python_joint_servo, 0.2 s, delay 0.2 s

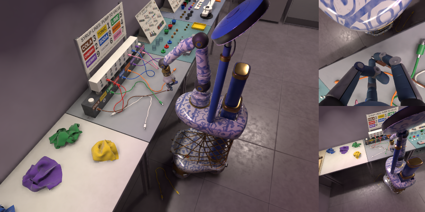R joints 5 3 8 137 -10 53 -22, 291 -21 923, -22 -14 -96, 82 51 -26, 17, tips 0 28 100, 12 7 147, -7 5 148. Torso joints 497. Base. Camera -143 1226 2169, 27 -62 -74, -92 -39 -1
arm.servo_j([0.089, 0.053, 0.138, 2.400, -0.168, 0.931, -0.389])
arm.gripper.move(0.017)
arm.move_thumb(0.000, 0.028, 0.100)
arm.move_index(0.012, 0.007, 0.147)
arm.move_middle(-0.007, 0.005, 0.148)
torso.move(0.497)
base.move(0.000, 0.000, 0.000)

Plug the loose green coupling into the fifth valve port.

arm.servo_j([0.145, 0.112, 0.096, 2.378, -0.284, 0.852, -0.659])
arm.gripper.move(0.002)
arm.move_thumb(0.000, 0.027, 0.100)
arm.move_index(0.005, 0.006, 0.144)
arm.move_middle(0.000, 0.003, 0.144)
